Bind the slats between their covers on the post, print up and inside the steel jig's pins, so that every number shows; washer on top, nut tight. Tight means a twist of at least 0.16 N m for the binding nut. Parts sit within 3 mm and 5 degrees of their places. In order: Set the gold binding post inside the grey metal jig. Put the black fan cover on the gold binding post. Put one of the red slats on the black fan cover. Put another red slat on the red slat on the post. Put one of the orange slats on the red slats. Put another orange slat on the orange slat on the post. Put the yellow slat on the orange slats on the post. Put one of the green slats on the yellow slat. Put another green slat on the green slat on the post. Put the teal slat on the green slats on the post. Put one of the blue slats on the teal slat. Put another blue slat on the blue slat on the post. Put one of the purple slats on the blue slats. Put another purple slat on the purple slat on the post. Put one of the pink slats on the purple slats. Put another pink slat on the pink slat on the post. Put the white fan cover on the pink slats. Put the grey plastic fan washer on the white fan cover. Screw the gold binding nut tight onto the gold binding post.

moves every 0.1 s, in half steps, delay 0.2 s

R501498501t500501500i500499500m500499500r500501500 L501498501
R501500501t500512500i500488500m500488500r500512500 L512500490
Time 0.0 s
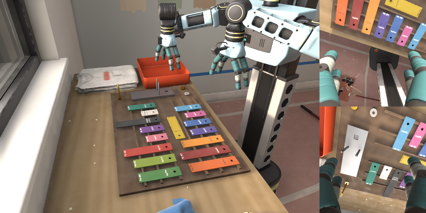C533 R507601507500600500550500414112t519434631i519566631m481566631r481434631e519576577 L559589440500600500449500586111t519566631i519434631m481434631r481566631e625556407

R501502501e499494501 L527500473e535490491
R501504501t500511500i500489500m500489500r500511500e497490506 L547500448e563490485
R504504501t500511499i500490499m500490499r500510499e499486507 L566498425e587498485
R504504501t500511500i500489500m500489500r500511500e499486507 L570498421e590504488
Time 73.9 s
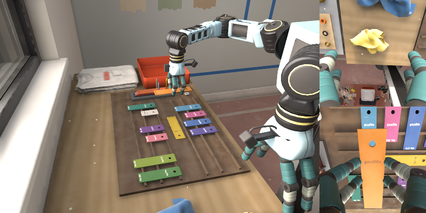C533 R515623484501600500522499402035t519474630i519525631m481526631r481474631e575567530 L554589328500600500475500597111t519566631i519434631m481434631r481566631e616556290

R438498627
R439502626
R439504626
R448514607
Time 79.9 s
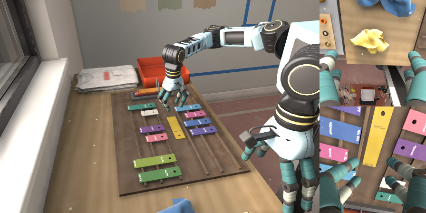C533 R512631459500600501409500459044t519470630i519530631m481530630r481470631e562576519 L554589328500600500475500597111t519566631i519434631m481434631r481566631e616555290

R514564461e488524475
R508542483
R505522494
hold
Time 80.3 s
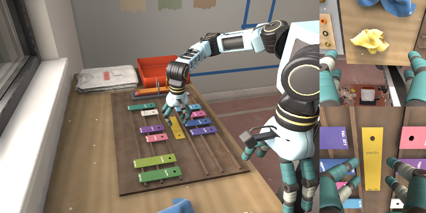C533 R515642449500600501402500479044t519470630i519530631m481530630r481470631e558583513 L554589328500600500475500597111t519566631i519434631m481434631r481566631e616555290

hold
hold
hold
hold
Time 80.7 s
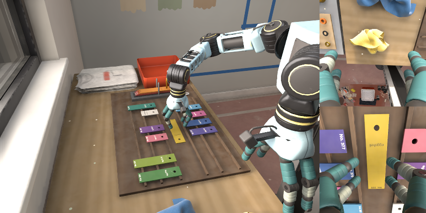C533 R516644448500600500402500479044t519470630i519530631m481530630r481470631e558583512 L554589328500600500475500597111t519566631i519434631m481434631r481566631e616555290

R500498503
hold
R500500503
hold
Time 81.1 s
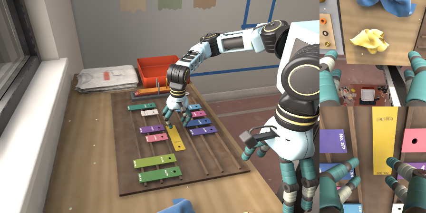C533 R516644449500600500402500479044t519470630i519530631m481530630r481470631e558583512 L554589328500600500475500597111t519566631i519434631m481434631r481566631e616555290

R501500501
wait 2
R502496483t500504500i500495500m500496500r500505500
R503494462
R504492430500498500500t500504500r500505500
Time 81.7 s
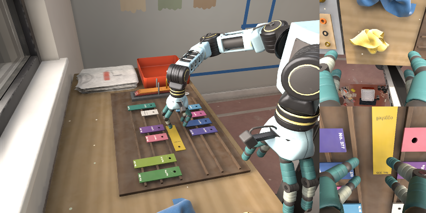C533 R515644449500600500402500479044t519470630i519530631m481530630r481470631e558583512 L554589328500600500475500597111t519566631i519434631m481434631r481566631e616555290

R506492408t500500501i500499500m500499500r500502499
R505492394t500504500i500494499m500494500r500507499
R505494394500498500500t500502500i500499500m500498500r500501500
R506502413t500503499i500495499m500496499r500505499
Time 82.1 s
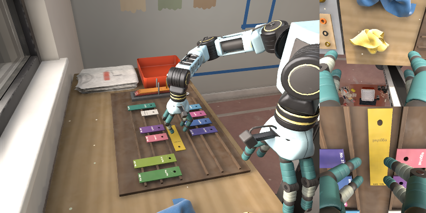C533 R516643438500600500402500478036t519474631i519526631m481527631r481475631e554585506 L554589328500600500475500597111t519566631i519434631m481434631r481566631e616555290

R506506437t500500501i500501501m500500501r500498501
R504506466t500499501m500501501
R504504484
Ri500501500
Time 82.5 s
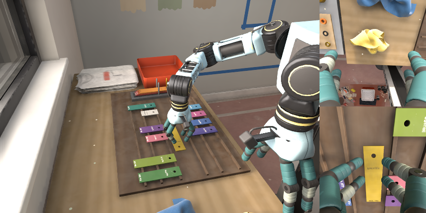C533 R516644424501600501403501477030t519476631i519523631m481524631r481478631e549588494 L554589327500600500475500597111t519566631i519434631m481434631r481566631e616555290

Rr500499500
hold
hold
R499512504
R499524507
